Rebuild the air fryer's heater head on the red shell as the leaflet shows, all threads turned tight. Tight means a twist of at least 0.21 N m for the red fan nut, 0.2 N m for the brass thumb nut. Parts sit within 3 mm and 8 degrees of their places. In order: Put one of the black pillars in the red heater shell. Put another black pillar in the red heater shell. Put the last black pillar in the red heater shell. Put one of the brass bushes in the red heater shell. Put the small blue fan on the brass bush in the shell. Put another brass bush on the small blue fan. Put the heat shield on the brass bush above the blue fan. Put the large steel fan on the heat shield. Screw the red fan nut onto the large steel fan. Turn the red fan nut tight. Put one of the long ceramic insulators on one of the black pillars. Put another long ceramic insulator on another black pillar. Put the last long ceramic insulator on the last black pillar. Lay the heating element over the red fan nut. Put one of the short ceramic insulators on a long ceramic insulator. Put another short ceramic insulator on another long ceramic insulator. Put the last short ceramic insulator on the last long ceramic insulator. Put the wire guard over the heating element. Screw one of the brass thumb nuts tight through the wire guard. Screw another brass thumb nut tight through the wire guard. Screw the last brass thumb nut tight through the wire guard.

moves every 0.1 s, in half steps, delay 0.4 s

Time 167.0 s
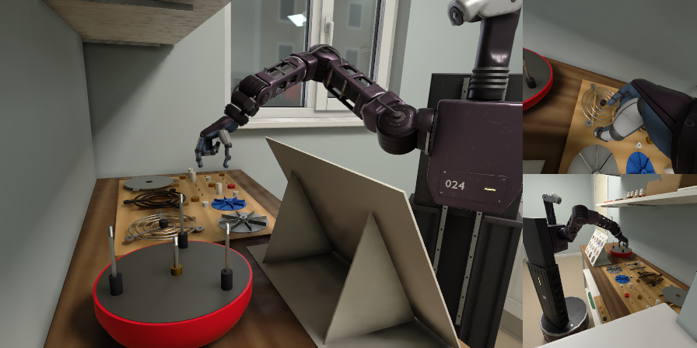C515 R469550454501597475400502501031t513509605i512569605m505537562r491534556l482533550e542487507

R507554604
R509558602504502500500
R513562598504504502500
R517564590504504502500
R518558568504504502500
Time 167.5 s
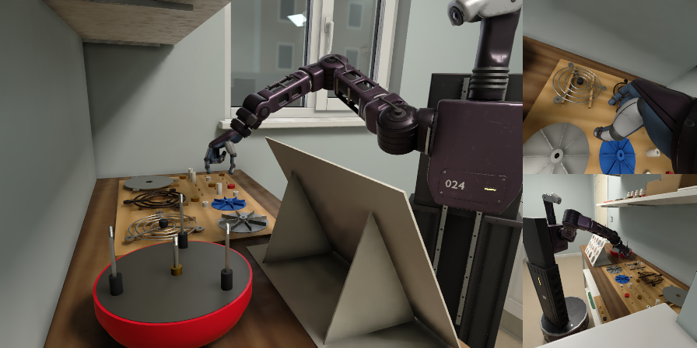C515 R470562481500597476400501503031t513509605i512569605m505537562r491534556l482533550e551493515

R515546546504504500500
R509526522
hold
hold
hold
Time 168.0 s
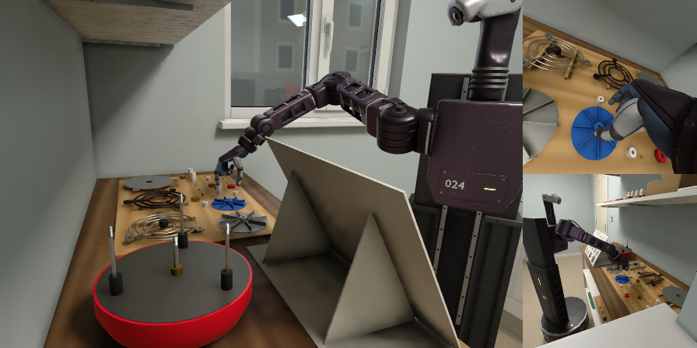C515 R473577501499598478400500506031t513509605i512569605m505537562r491534556l482533550e556503521

hold
hold
R500498494
hold
R500498494
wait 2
R498518496500496500500t500505500i500496500
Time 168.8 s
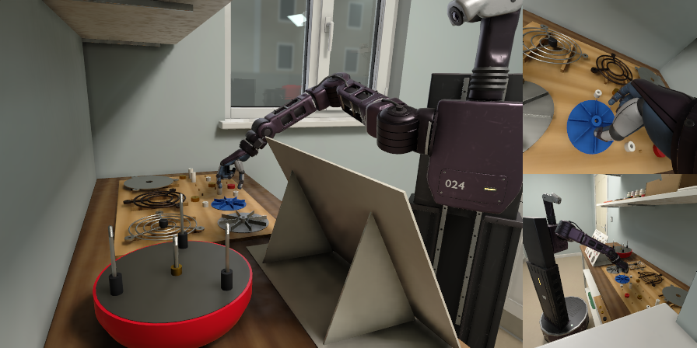C515 R474578502499598479400500506031t513509605i512569605m505537562r491534556l482533550e556504521

R496536496502494500500i500495500
R496546496502492500500t500505500i500495500
R496546496t500504500i500495500
R498536496t500504500i500495500
R502528496t500504500i500494500
R502514496t500504500i500494500
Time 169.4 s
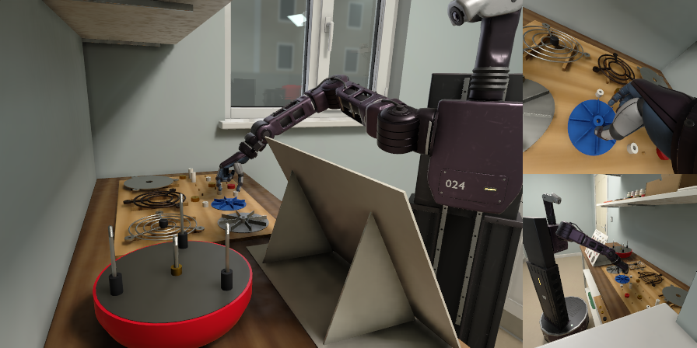C515 R473582502499598479400500504025t513513605i512566605m505537562r491534556l482533550e554508522

Rt500504500i500494500
Rt500504500i500494500
Rt500505500i501494500
Rt500505500i501494500
Rt500506500i501493500
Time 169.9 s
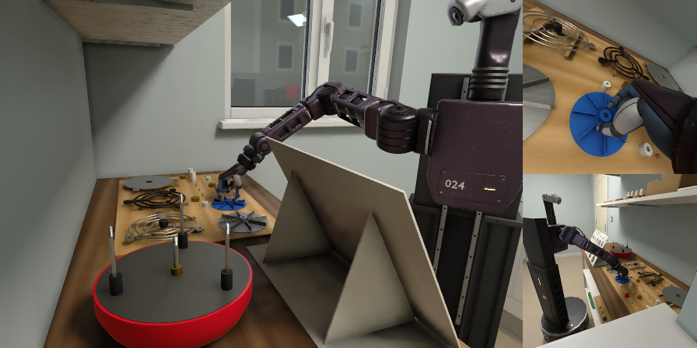C515 R472589501500598480400500502016t513519605i513558606m505537562r491534556l482533550e551510521

R502500498t500506499i500498499
Rt500508499
Rt500508499
R500494496
R500484496t500504499
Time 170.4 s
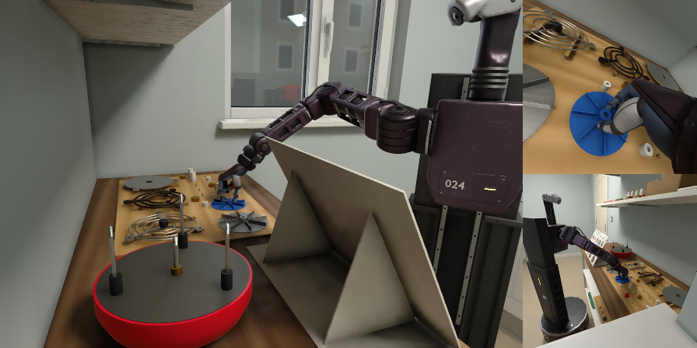C515 R472589501500598480400500502010t513522605i513553607m505537562r491534556l482533550e551510521

R500468494t500508498i501491498r500500499
R498450488t501514496i502486496m500500497r500500497l501500498
R493436470500504500500t502517494i503483494
R484426446500506500500
R478424421500508500500t502517495m500500497r500500498l500500498
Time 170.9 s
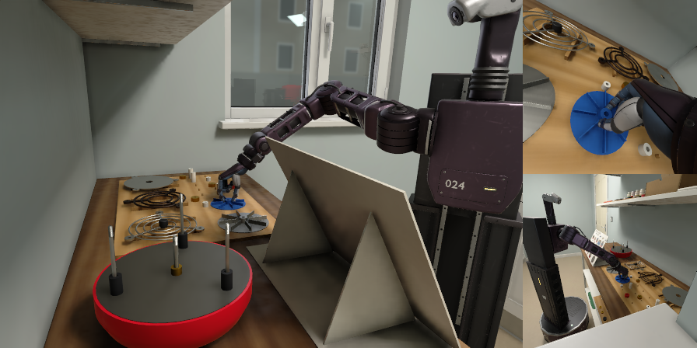C515 R472588502500598480400500502009t513524605i513555606m505537562r491534556l482533550e552509522

R475428405500508500500r500500498e467448465
R477432397500508500500
R479436393498508502500m500500497r500500498l500501498
R483440392498508500500
R485442390498510500500
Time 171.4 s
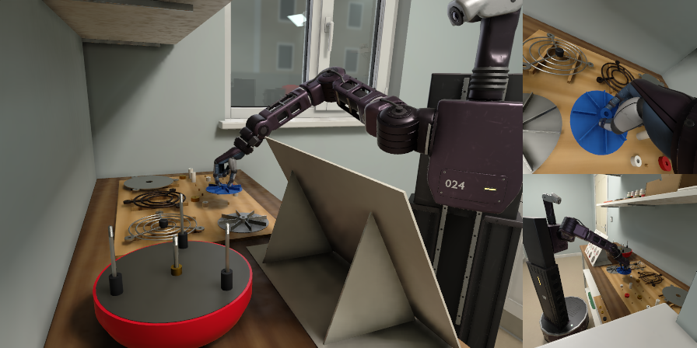C515 R469572491499598480400500506007t512525605i514553606m505537558r492534552l482533547e548496515

R487446390500508500500m500500498r500501498l500501498
R489448386500508500500
R493450384500508500500
R495454384498510500500
R499458382498510502500t503517495m500501499r500501499
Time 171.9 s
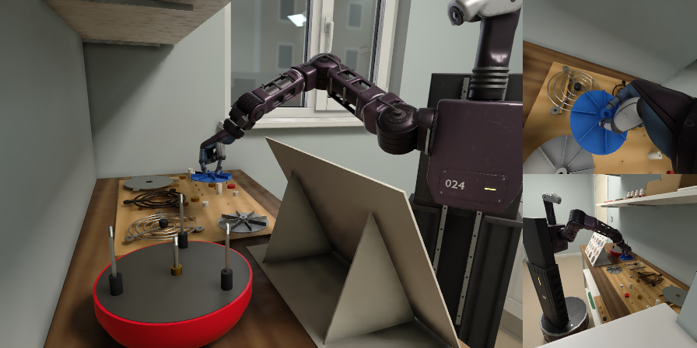C515 R464556465497598480401500514007t512525605i514553606m506537555r492534550l482534545e539490507

R499462382500508502500
R501466382500508500500e438508426
R503468380498510500500e453474405
R504474376498510500500e467450387
R506480374498508502500e477450381
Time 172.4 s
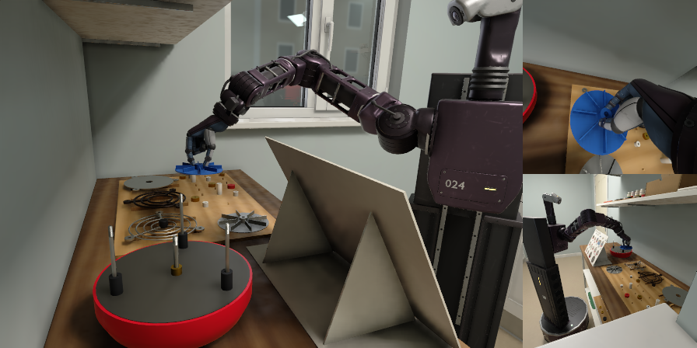C515 R462545438496598480402500521007t513526605i514553606m506538553r492535548l482535543e524491495

R508488374498508502500e482462376
R508494374498508502500e490470372
R506500374498510500500e494482368
R506508376498510500500e496498370
R507516390498510500500e499510384
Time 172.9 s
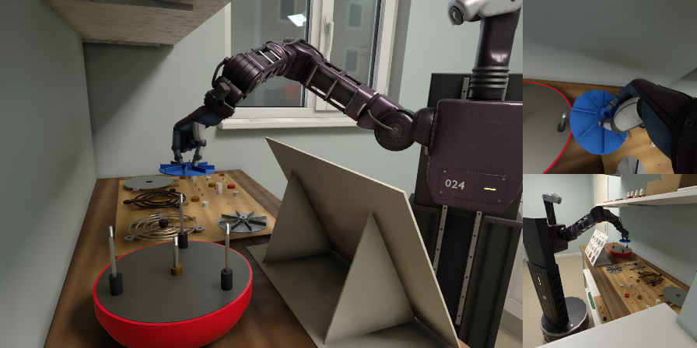C515 R462539409494598481404500529007t513526605i514553606m506538552r492535548l482535543e516483468

R507520414498508502500
R504514446498506502500
R503506476
hold
hold
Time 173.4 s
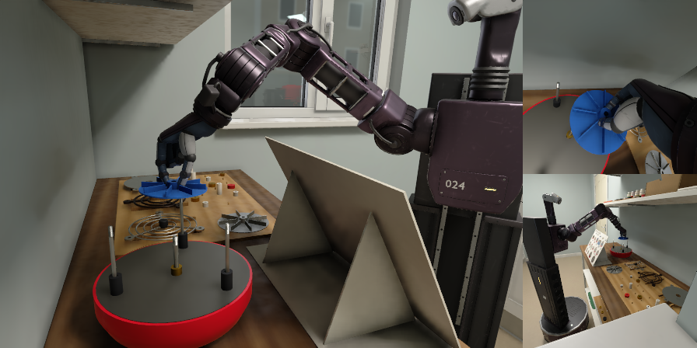C515 R463542380493598482408500538007t513526605i514553606m506538552r492535548l482535543e515482438

hold
hold
R504498502
R504498504
R504498504
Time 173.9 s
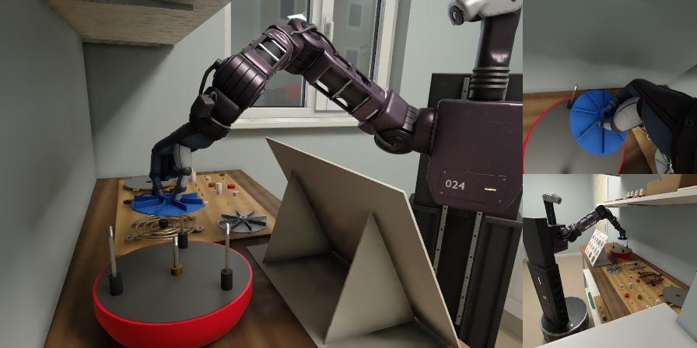C515 R463544375492598481408500540007t513526605i514553606m506538552r492535548l482535543e516483435

R504498504
hold
hold
R512510496504500498500
R518524491508500496500
R516544492508500496500
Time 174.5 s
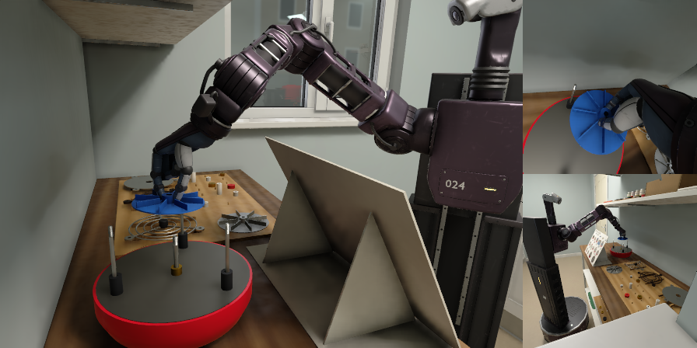C515 R464544376492598481408500540007t513526605i514553606m506538552r492535548l482535543e516482435

R508554496e486528486
R502552502e480534499
R500538504e482528503
R498524506
R500516504
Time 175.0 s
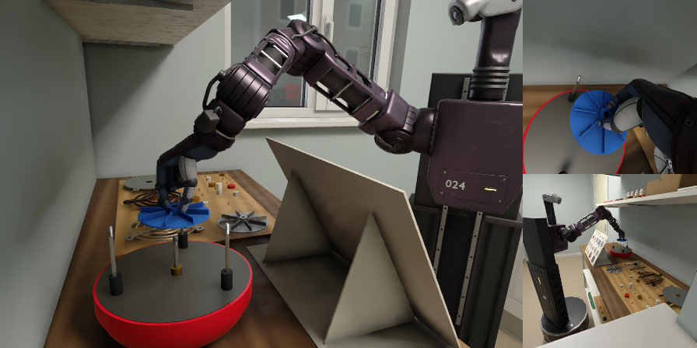C515 R466553375494599485408500540007t513526605i514553606m506538552r492535548l482535543e515485432

R502518502
R504528500
R504548500
R502564500
R502558500
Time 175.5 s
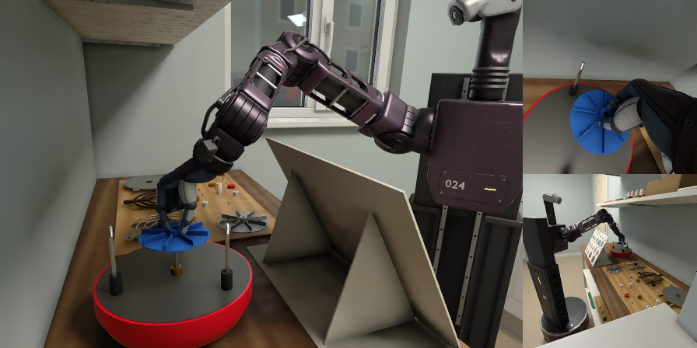C515 R465558375494599485408500540007t513526605i514553606m506538552r492535548l482535543e512489432

R502538500
R504516502t503517494i501485495r500501499
hold
hold
hold
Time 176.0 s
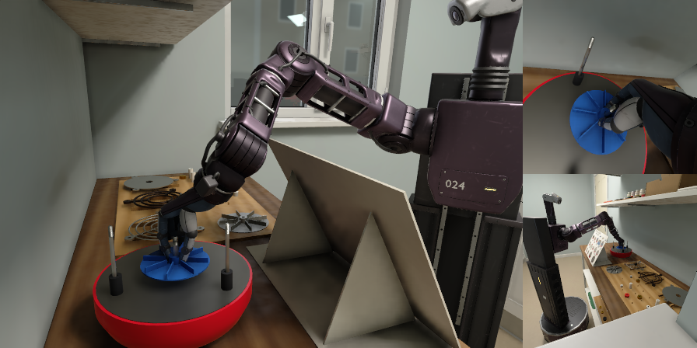C515 R465571375494599485408501540007t513526605i514553606m506538552r492535548l482535543e511495429

R502498500t501512496i502488496
R502496500t500504499i500496499
Rt500499500i500501500
R502494500t500497500i500503500
R502484500t500495500i500505500
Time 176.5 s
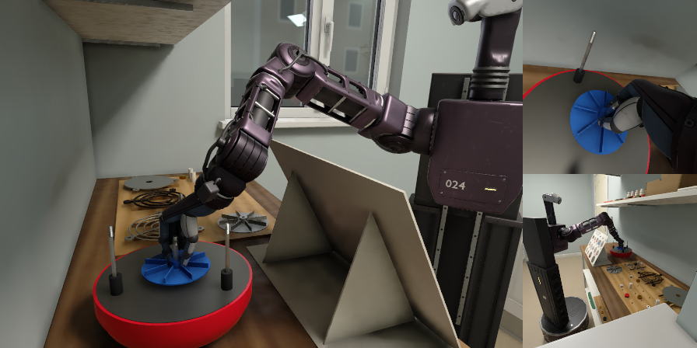C515 R465571375494599485408501540007t515526605i513553606m506538552r492536547l482535543e510495429

R500470500t499485499i500515499m500499504r500499504l501498502
R496446500500498500500t499484499i500515499m500498506r500499503l500499502
R486428502498494500500t499490499i500508499m500499507r500498505l500499505
R466424511496488500500t499499500i500500501m500500505r500500503l500499504
R445434524496484502500i500497500m500500504r500501503l500500502
